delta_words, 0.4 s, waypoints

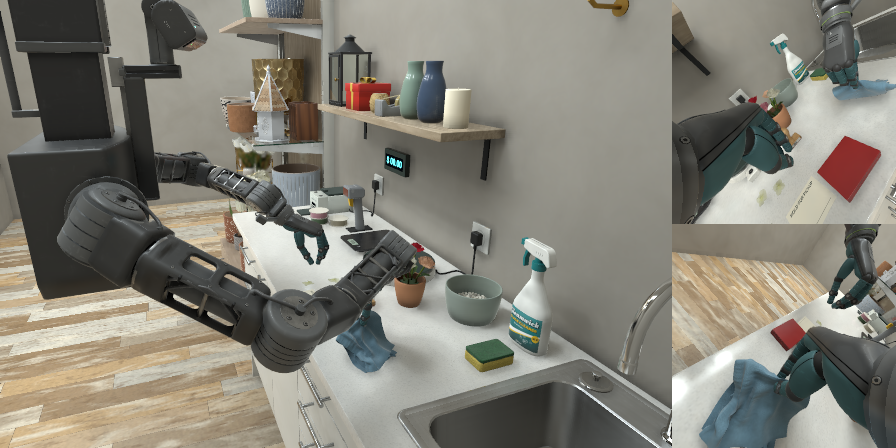R 56 581 977, 4 100 -4, -63 6 78, 0, tips 15 33 124, 17 50 125, 7 45 63, -10 43 56. L -61 517 1189, 18 98 -1, -98 18 7, 5, tips 15 -37 125, 21 -57 126, 4 -57 126, -13 -57 122. Base. Camera 1571, 0 33 94, 100 0 0

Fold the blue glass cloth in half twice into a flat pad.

R right 18 up 38 near 6 cw 16t502518494i503485493m500500500r500499500 L right 0 tipaway 0 close 1t500500500i500500500m500500500r500501500 B500500500
